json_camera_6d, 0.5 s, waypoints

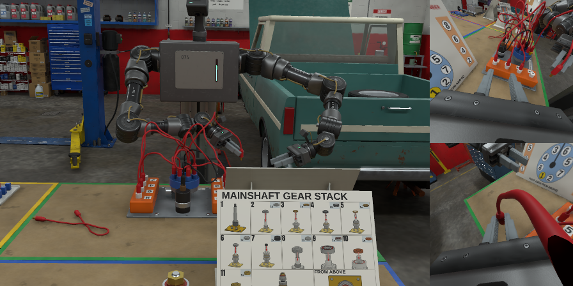R 102 38 1851, 77 60 -23, -45 24 -86, 15. L 232 76 1695, -93 34 -10, -20 -26 94, 34. Base. Camera 697, 2 -96 -26
{"right": {"position": [0.102, 0.038, 1.851], "rotation": [0.462, -0.763, -0.452, -0.446, 0.241, -0.862], "gripper": 0.015}, "left": {"position": [0.232, 0.076, 1.695], "rotation": [-0.294, -0.903, -0.312, -0.199, -0.262, 0.945], "gripper": 0.034}, "base": [0.000, 0.000, 0.000]}

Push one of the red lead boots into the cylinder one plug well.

{"right": {"position": [0.033, 0.077, 1.832], "rotation": [0.445, -0.747, -0.493, -0.550, 0.206, -0.809], "gripper": 0.000}, "left": {"position": [0.231, 0.076, 1.695], "rotation": [-0.295, -0.903, -0.312, -0.199, -0.261, 0.945], "gripper": 0.034}, "base": [0.000, 0.000, 0.000]}
